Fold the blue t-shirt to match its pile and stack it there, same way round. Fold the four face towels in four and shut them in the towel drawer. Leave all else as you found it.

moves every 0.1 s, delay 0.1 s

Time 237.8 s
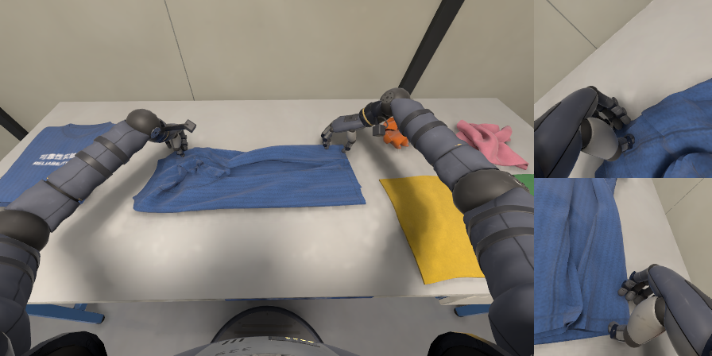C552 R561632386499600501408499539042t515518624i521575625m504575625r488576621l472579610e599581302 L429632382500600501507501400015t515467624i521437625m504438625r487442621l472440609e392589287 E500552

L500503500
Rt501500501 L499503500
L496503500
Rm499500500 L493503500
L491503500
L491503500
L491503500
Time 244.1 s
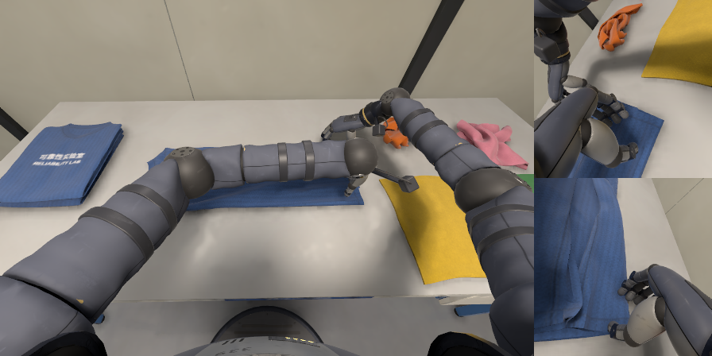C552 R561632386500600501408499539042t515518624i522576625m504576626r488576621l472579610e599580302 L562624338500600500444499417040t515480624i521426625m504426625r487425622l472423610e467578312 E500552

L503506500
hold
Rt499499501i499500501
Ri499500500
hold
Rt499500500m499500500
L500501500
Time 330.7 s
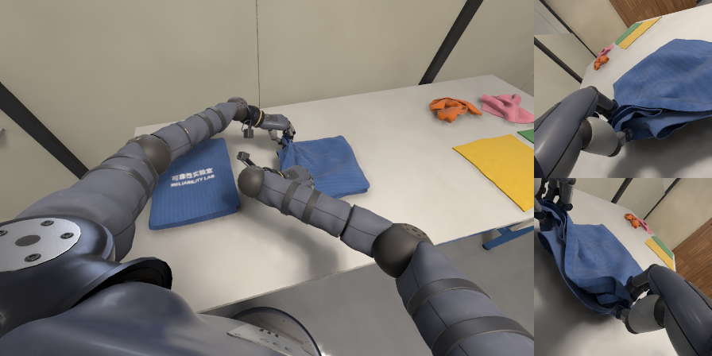C552 R525637347524596515581472552001t516543622i522559625m504560625r487555622l472557609e560594283 L518638398532595505406532486003t516459623i520440626m504442626r487448621l472446609e436587332 E525552

L500499500
hold
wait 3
R502496500 L500497500
R504492501 L500493500
R507488502 L500488499
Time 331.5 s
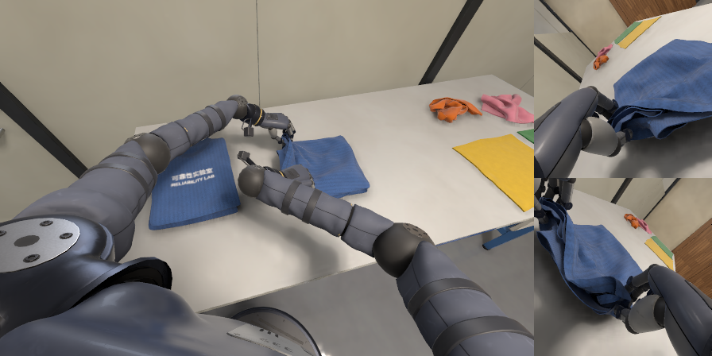C552 R525636347524596515581472552001t516543622i522559625m504560625r487555622l472557609e561594283 L518637398531595504406531486003t516459623i520440626m504442626r487448621l472446609e436586332 E525552

R509484502e510491504 L501486499
R511479502501500499500e514480509 L501482500
R513476502e517468514 L501478499
R514475502e517463514 L501477499
R513474502500500499500e514465511 L501477499
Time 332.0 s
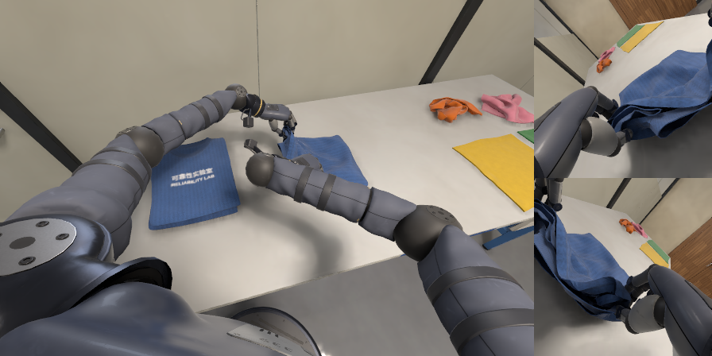C552 R531626348525596516581471551001t516543622i522559625m504560625r487555622l472557609e567585287 L519627398531595505406531486003t516459623i520440626m504442625r487448621l472446609e433582333 E525552

R513474502e513468508 L502476499
R512474502500500499500e513471505 L502477499
R512474502e511472504 L503476499
R512474501500500499500e512474502 L503476498
R512474500500499499500e513477500 L504476497500499500500
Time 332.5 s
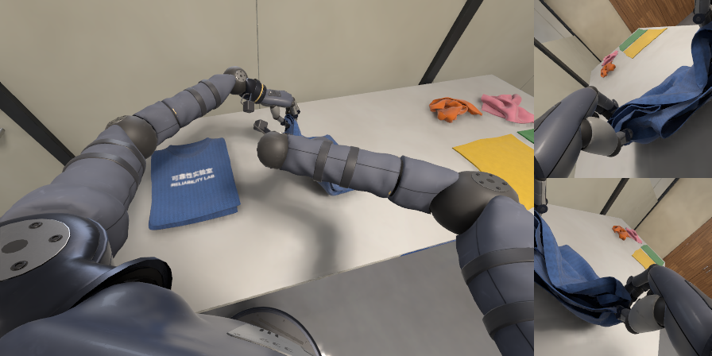C552 R538612349526595516580469551001t516543622i522559625m504560625r487555622l472557609e575568291 L520614398531595505406531486003t516459623i520440626m504442625r487448621l472446609e431577335 E525552

R513473500500498499500e515480498 L505476496500497499500
R513473499501496499500e517477497 L506475496500496499500
R512474498501496499500e518469496 L506476495500496499500
R512474497500496499500e515463495 L507475494500496499500e494487501
R511473496500495499500e514460493 L506475493500495499500
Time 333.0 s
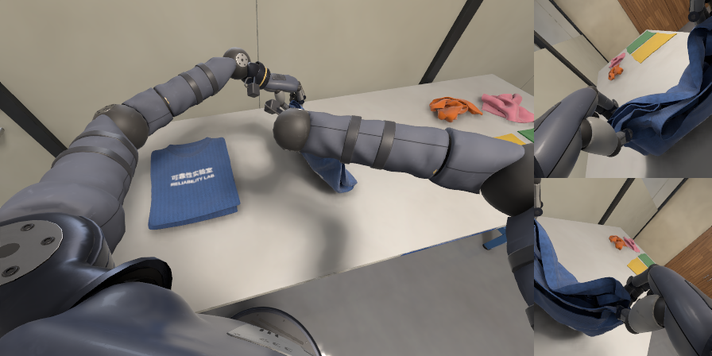C552 R545597349527594519576467555001t516543622i522559625m504560625r487555622l472557609e583553290 L523601395532595506407532481003t516459623i520440626m504442625r487448621l472446609e428571336 E525552

R511473495501494499500e515459490 L505475491500494498500
R511473494501494499500e513460488 L504476490500494498500
R510473493501493499500e516468486 L501475488501493498500
R509474492501492499500e519478485 L499476485501492498500
R509476491501492499500e519484485 L496476483501491498500
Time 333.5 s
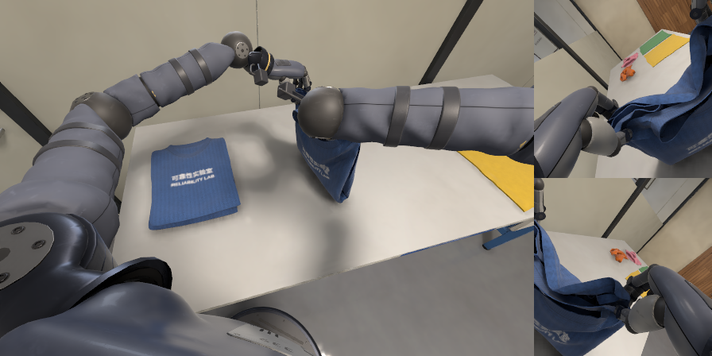C552 R551583346526593524568464564001t516543622i522559625m504560625r487555622l472557609e591534284 L525588390534594511411535470003t516459623i520440626m504442625r487448621l472446609e423565335 E525552

R509477490501491498500i498484494e519485484 L494478481501491498500
R509478490502490498500 L493479480501491497500
R508479490502490498500 L492481479501490497500
R506481491502490498500l500499500 L492481479501489497500
R505482491502490499500 L492482478501489497500
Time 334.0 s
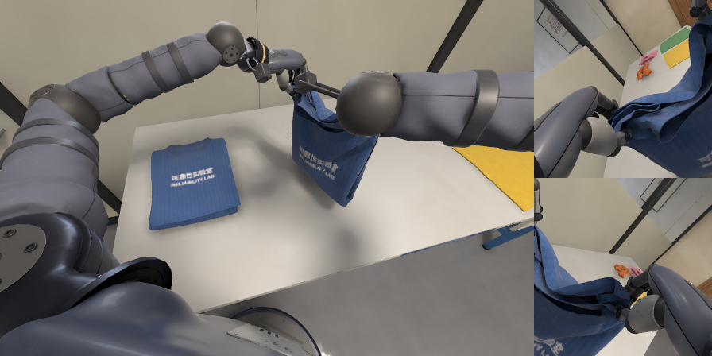C552 R555571341524592532554460574001t517543622i521560625m504560625r487555622l472557609e602526275 L521577380535591520420540456003t515459623i520440626m504442626r487448621l472446609e413559331 E525552

R504483491503489499500 L491483477501490498500
R502484492503489498500 L490484477501489498500
R501485492503489498500 L489485477501489498500
R500486492502489499500 L488487477501489498500
R499488493502489499500 L487488477502489498500i500521492
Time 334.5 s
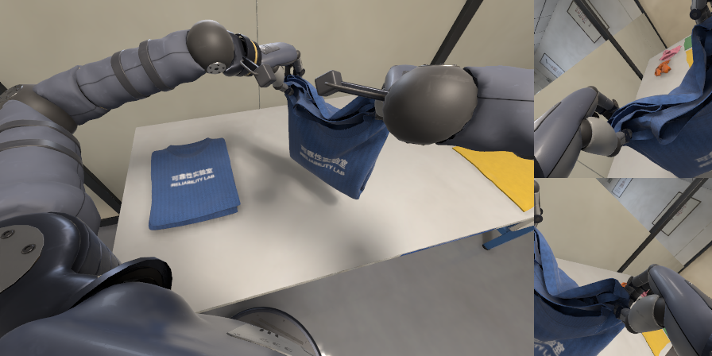C552 R556562337519589541537455581001t517544622i521560625m504559625r487555622l472556609e611523266 L516568368534589530433545441003t515459623i520440626m504442626r487448621l472446609e406556327 E525552

R498489494503489499500 L487489477502489498500
R498491495503490499500 L488491480501490498500t504473487
R498493495502492500500 L490493483501492499500l500501500
R498495497501494500500 L492496488501494500500m501511495
R498497498501496500500r500499500 L494497492501496500500
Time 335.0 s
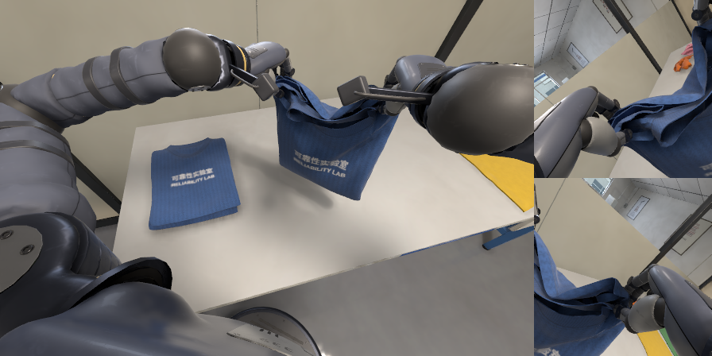C552 R555557335513587548522451584001t517544622i521560625m504559625r487555622l472556609e618523258 L509563358531587539446550432003t515459623i522440626m504442626r487448621l472447609e402555325 E525552

L497499496
L499500498500499500500r500501500
L500500500
hold
Lt504472486
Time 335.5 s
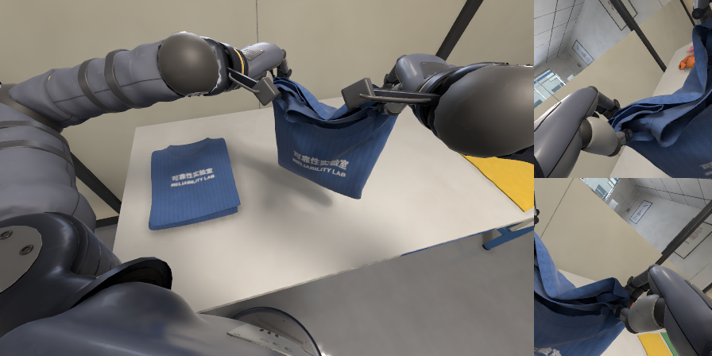C552 R555557334511587548519450585001t518544622i521560625m504559625r487554622l472556609e619524257 L508562356530587540448550431003t515459623i522440626m504441626r487448622l472447609e402555325 E525552

hold
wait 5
B500500505
B500500515
B501500528
R498499500 L498499500 B501500540
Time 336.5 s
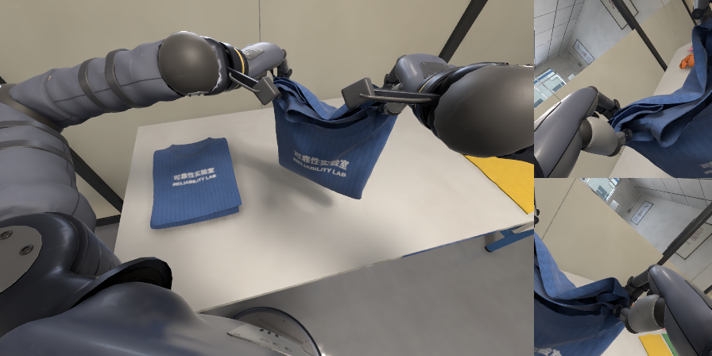C552 R554557335511587548520450584001t518544622i521560625m504559625r487554622l472556609e618524257 L508562356530587540448550431003t515459623i523440626m504441626r487448622l472447609e402555325 E525552

R497500501500499499500 L497500500 B501500550
B502500558
B502500565
B502500570
R499499500 L499499500 B502500574
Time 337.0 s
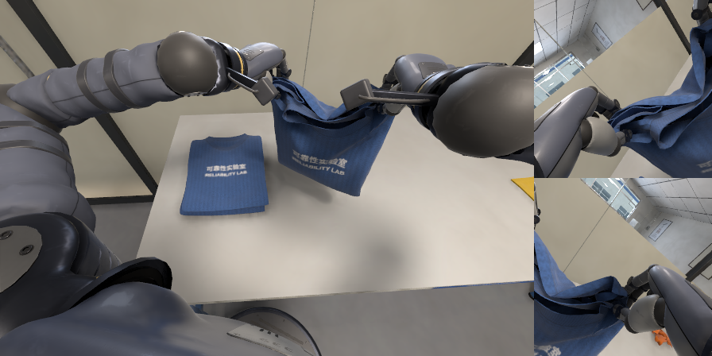C552 R554557335511587549519450585001t518544622i521560625m504559625r487554622l472556609e618524257 L508562356530587540448550431003t515459623i523440626m504441626r487448622l472447609e402555324 E525552

B502500577
B502500577
B502500575
B502500571
B502500566
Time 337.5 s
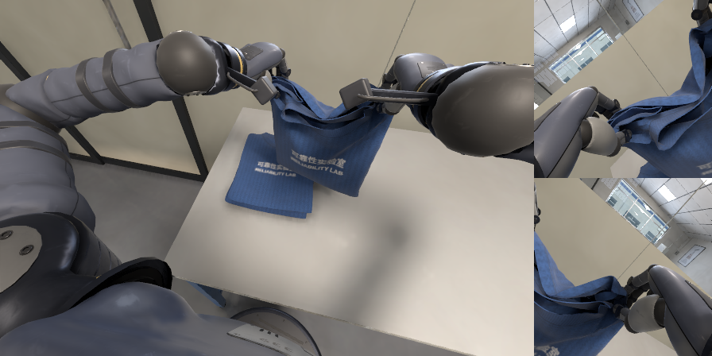C552 R554557335511587549519450585001t518544622i521560625m504558625r487554622l472556609e618524257 L508562356530587540448550431003t514459623i523441626m504441626r487448622l472447609e402555324 E525552

B502500559
R501500499 B502500551
L501500499 B501500541
B501500529
B500500517
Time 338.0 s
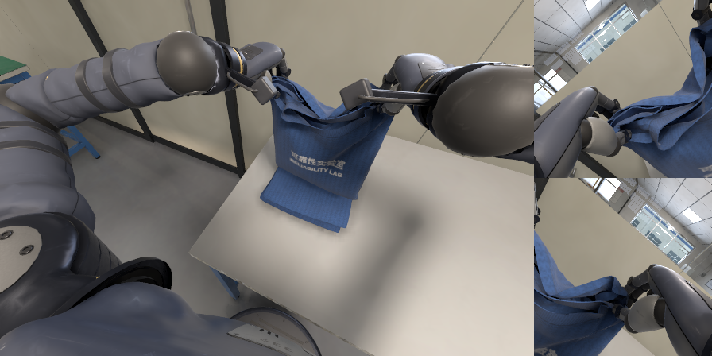C552 R554557335512587549519450585000t519544622i521560625m504558624r487554622l472556609e619524257 L508562356530587540448550431003t514459623i523441626m504441626r487448622l472447609e402555324 E525552

R503499498 L503499499
hold
hold
hold
hold
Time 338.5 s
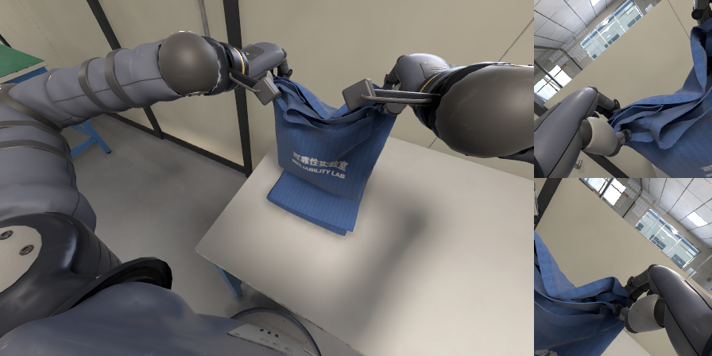C552 R555557334511587549519450585000t519544622i521560625m504558624r487554622l472556609e619524257 L508562356530587540448550431003t514459623i523441626m504441626r487448622l472447609e402555325 E525552

R499500500 L499500500
hold
hold
hold
hold
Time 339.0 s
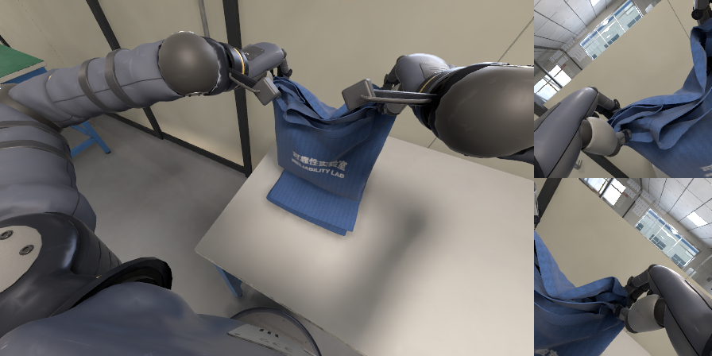C552 R555557334511587549519450585000t519544622i521560625m504558624r487554622l472556609e619524257 L508562356530587540448550431003t514459623i523441626m504441626r487448622l472447609e402555325 E525552

hold
E497500
E481500
E456500
E437500
E437500
E457500
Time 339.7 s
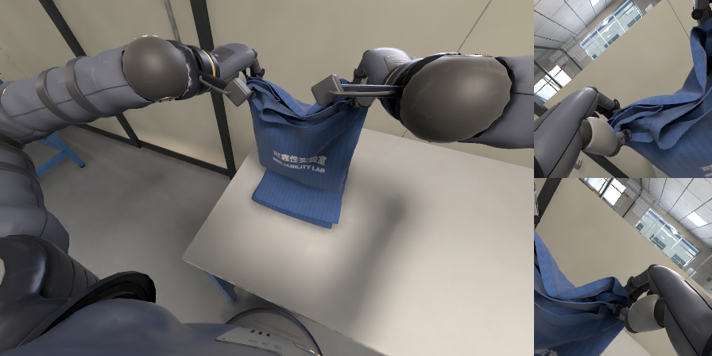C552 R539557341504587550506450586000t519544622i521560625m504558624r487554622l472556609e614524273 L490562356524587544459550424003t514459623i523441626m504441626r487448622l472447609e390555309 E517552

hold
hold
hold
hold
hold
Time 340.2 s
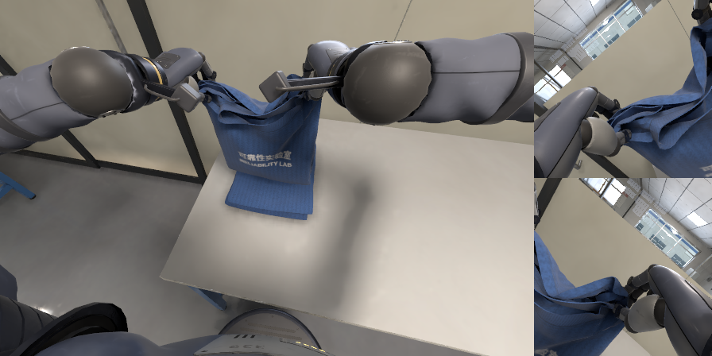C552 R522557345497587550493450586000t519544622i521560625m504558624r487554622l472556609e606524290 L471562352517587547471550418003t514459623i523441626m504441626r487448622l472447609e379555292 E508552

hold
R501500497 L501500497
R502500495 L502500495
R503500492500501501500 L502499492500500499500
R504500489 L503499490499501499500
R504501486499501501500 L503501488
R505502484499501502500 L504501486499500499500
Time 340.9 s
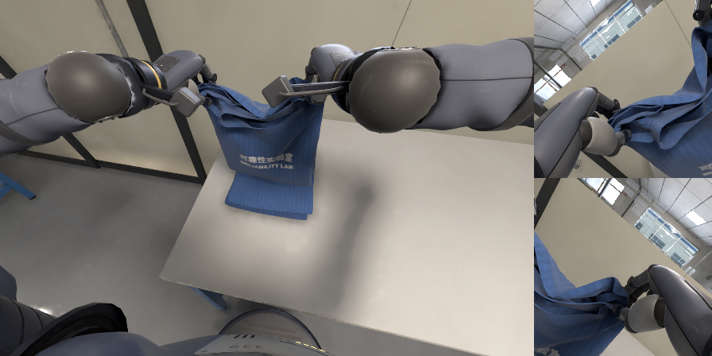C552 R523557342496587550494450586000t519544622i521560625m504558624r487554622l472556609e608524289 L472562349518587546470550418003t514459623i523441626m504441626r487448622l472447609e379555291 E508552

R506504483499501502500 L504502485498500499500
R505505483499501501500 L504502485498501499500
R505506485498501501500 L504502488
R504507487498501501500e503498496 L502502494499500499500
R502505492499501501500e501498498
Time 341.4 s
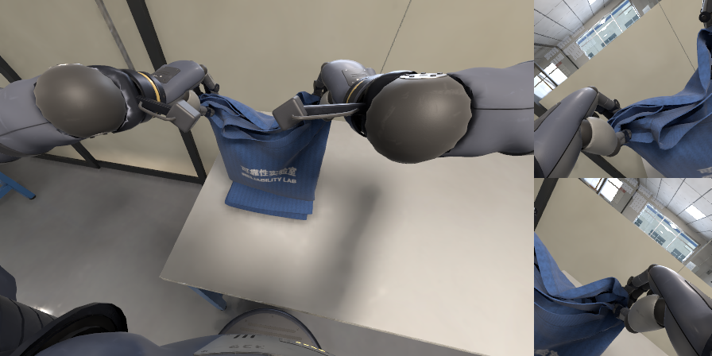C552 R526559333495588548497452588000t519544622i521560625m504558624r487554622l472556609e610525287 L474564342520587544470548418003t514459623i523441626m504441626r487448622l472447609e379555291 E508552

L500500500
hold
hold
R500500499 L500499499
hold
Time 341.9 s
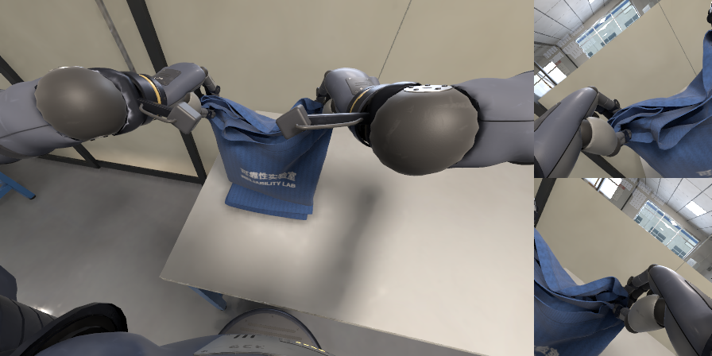C552 R527561331494588547499452588000t519544622i521560625m504558624r487554622l472556609e611525286 L475564341520588544471548417003t514459623i523441626m504441626r487448622l472447609e379555291 E508552

hold
hold
hold
hold
hold
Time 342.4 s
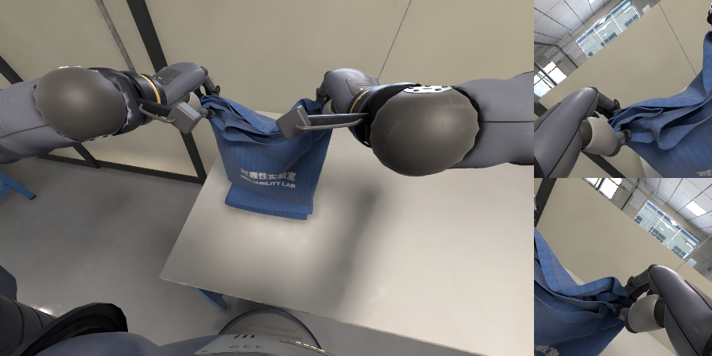C552 R527561331494588547499453588000t519544622i521560625m504558624r487554622l472556609e611525286 L475564341520588544471548417003t514459623i523441626m504441626r487448622l472447609e379555291 E508552

hold
hold
hold
hold
hold
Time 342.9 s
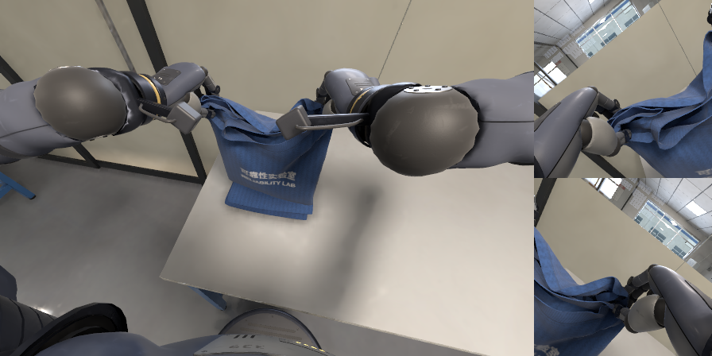C552 R527561331494588547499453588000t519544622i521560625m504558624r487554622l472556609e611525286 L475564341520588544471548417003t514459623i523441626m504441626r487448622l472447609e379555291 E508552

hold
hold
hold
hold
hold
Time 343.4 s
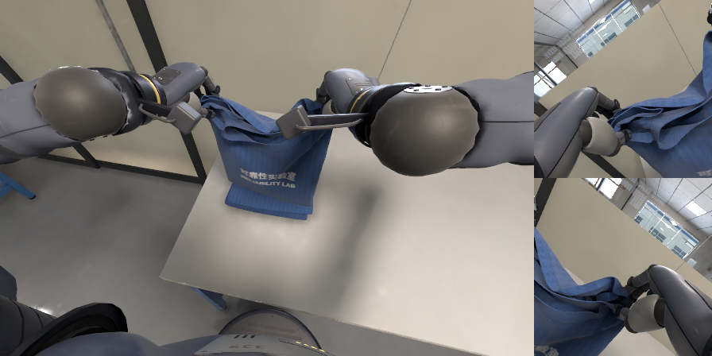C552 R527561331494588547499452588000t519544622i521560625m504558624r487554622l472556609e611525286 L475564341520588544471548417003t514459623i523441626m504441626r487448622l472447609e379555291 E508552

R500500499498500500500 L500500498498500501500
R500501499496500500500 L500502496496500502500
R500503499494500500500 L500503494494500502500
R500505499492500500500 L500505492493500502500m500512495
R500507499490500500500 L500507490491500503500t505472486
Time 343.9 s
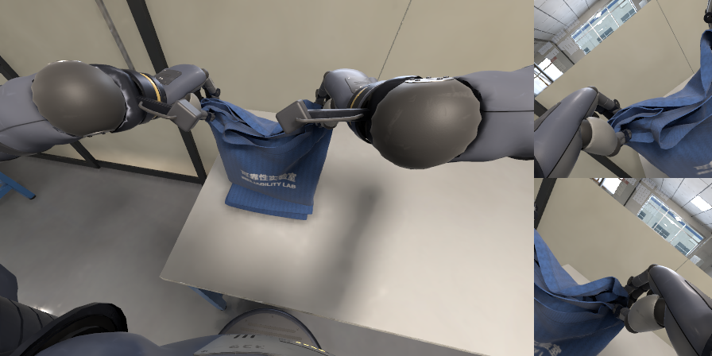C552 R526562331494590542499457590000t519544622i521560625m504558624r487554622l472556609e611525286 L475565340518590539470543415003t514459623i523441626m504441626r487448622l472447609e380554292 E508552

R500509498490500500500 L500509489489500504500
R500511498490500500500 L500511490490500503500i497520492
R500513499491500500500 L500513492492500503500r500501500
R500514500493500500500 L500515494493500503500
R500516500495500500500 L500516496495500502500t506471486l500501500
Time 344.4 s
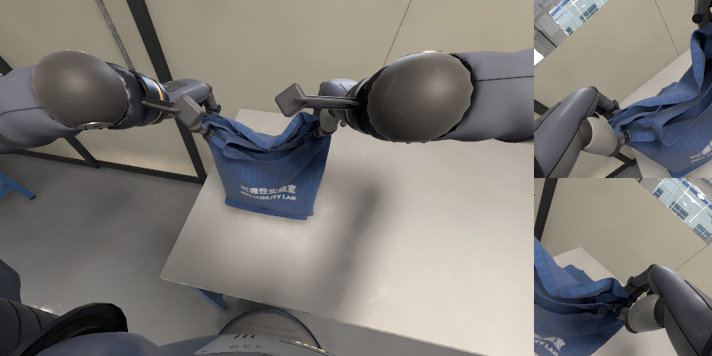C552 R526567330494597525499475597000t519544622i521560625m504558624r487554622l472556609e611526287 L474571334513596523468526409003t513459623i520441626m503442626r487449622l472447609e382553295 E508552

R500516501496500500500 L499516498496500501500i500521492
R500515502e499504502 L499515500497500501500
R501512506499500500500 L501512506m501512495r500501500
R502509510 L502508511i499521491e502501502
R503507514 L503506515t506470485
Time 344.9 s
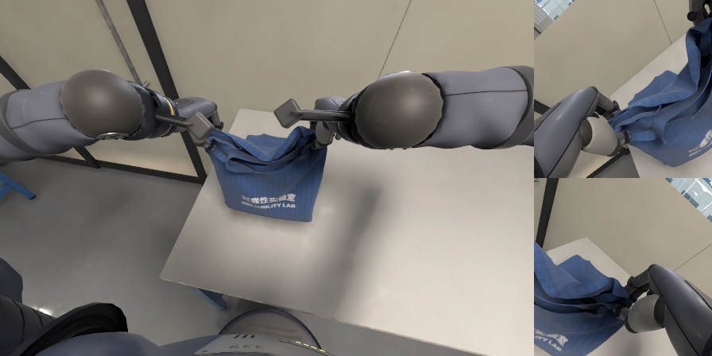C552 R526576331494598519499481598000t519544622i521560625m504558624r487554622l472556609e611530289 L474579334511598516467519407003t513460623i521442626m503442626r487449622l472448609e382556295 E508552

R503506515 L503505516
R503505515 L503505516
R503505514 L502504516
R503506513 L502505515
R502507514 L502506515
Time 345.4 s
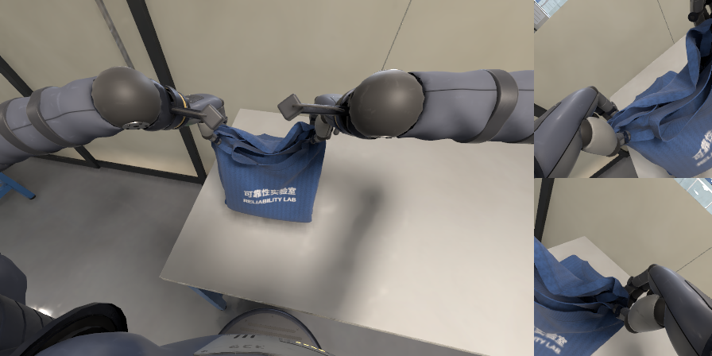C552 R528579339494598519499481598000t519544622i521560625m504558624r487554622l472556609e611533289 L476582342511598516467519407003t512460623i516442626m503443626r487450622l472448609e384557297 E508552

R502507514 L503507515
R502508514 L503508515
R502508513 L502508514
R503508513 L502507514
R503508513e498503502 L502507514
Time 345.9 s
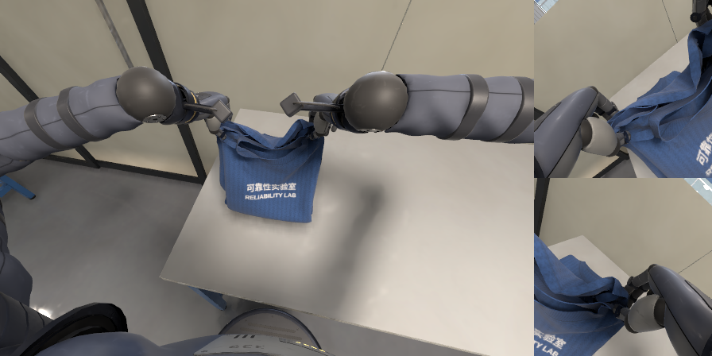C552 R529583346494598519499481598000t519544622i521560625m504558624r487554622l472556609e611537291 L477586351511598516467519407003t512460623i516442626m503443626r487450622l472448609e387560300 E508552

R502508513e499503502 L503508514
R502507512e498503502 L502507512
R502506509 L501506510
R501504506 L501504507
R501503504 L501503505
